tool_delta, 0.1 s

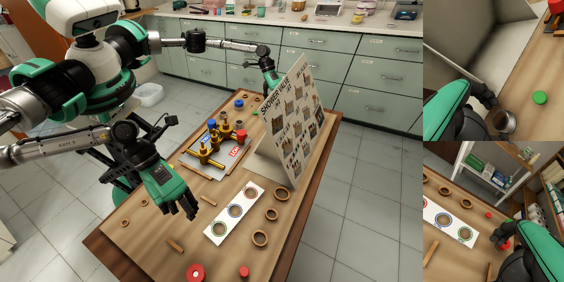R -118 463 265, 0 100 1, 71 0 -70, 69, tips 15 4 124, 24 89 126, 7 88 125, -10 40 66, -21 39 60. L 228 547 811, 0 100 0, -42 0 91, 47, tips 15 -15 124, 23 -77 125, 6 -78 125, -10 -40 66, -21 -39 59. Base. Camera 604, -6 69 72, 100 8 0

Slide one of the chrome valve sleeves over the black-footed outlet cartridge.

R500500500t500500500i500500500l500500500 L500500516500500500500t500500500i500500500m500500500r500500500l500500500 B500500500
